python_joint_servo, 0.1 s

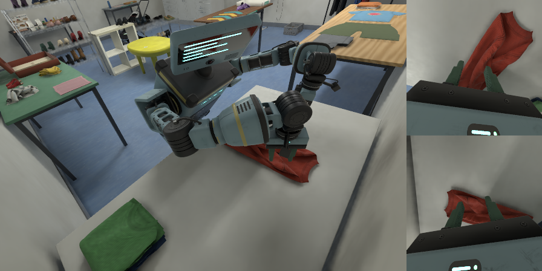R joints 143 23 -89 67 -74 101 -79, 617 -151 167, -2 8 -100, -82 -57 -3, 49. L joints 144 23 -88 76 -67 101 -107, 564 109 167, -10 -10 -99, 29 -95 6, 48. Torso joints 263. Base. Camera 745 -587 669, -55 49 -67, 73 67 -12
right.servo_j([2.500, 0.407, -1.548, 1.162, -1.291, 1.769, -1.381])
right.gripper.move(0.049)
left.servo_j([2.514, 0.406, -1.543, 1.327, -1.174, 1.766, -1.866])
left.gripper.move(0.048)
torso.move(0.263)
base.move(0.000, 0.000, 0.000)

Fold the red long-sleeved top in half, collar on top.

right.servo_j([2.480, 0.385, -1.545, 1.115, -1.278, 1.752, -1.332])
left.servo_j([2.499, 0.387, -1.555, 1.265, -1.173, 1.746, -1.761])
